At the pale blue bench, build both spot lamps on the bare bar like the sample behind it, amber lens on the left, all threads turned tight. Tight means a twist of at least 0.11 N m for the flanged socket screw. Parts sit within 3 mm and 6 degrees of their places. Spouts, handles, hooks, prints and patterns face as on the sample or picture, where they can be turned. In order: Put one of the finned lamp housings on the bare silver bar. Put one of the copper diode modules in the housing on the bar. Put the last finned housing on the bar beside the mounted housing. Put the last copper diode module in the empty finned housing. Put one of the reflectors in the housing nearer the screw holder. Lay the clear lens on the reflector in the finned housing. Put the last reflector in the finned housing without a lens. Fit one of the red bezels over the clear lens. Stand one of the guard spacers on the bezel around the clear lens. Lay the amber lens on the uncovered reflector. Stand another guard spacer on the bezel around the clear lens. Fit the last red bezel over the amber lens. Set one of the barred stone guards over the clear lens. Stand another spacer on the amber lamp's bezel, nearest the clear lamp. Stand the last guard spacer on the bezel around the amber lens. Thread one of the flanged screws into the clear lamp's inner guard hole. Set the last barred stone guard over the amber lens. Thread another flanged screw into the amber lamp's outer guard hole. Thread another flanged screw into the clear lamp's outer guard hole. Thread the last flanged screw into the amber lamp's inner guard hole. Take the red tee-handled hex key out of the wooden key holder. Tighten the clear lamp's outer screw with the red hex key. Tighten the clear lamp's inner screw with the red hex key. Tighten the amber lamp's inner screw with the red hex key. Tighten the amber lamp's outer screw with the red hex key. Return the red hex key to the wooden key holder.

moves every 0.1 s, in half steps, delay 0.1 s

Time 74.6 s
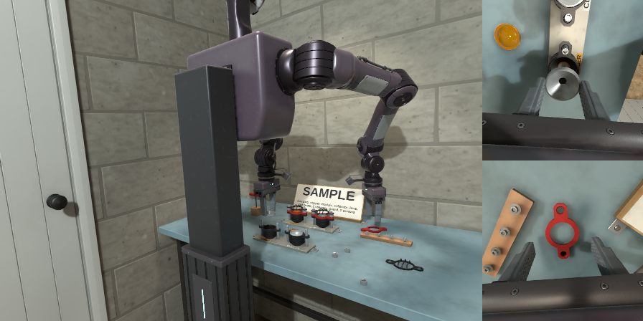C507 R625599515500600500508500600074e615480460 L522586511500600500433500426046e492487572

R496554498500502500500 L499530501
R499542499500502500500 L499530499
R499522499 L499528499
R499508499 L497522500
L499518499
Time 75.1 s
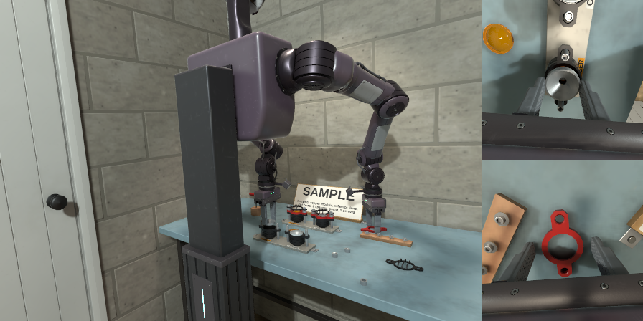C507 R625609515500600500510500600074e612486463 L522594511500600500433500426046e491491571

L499514499
L499512499
hold
L497502500
hold
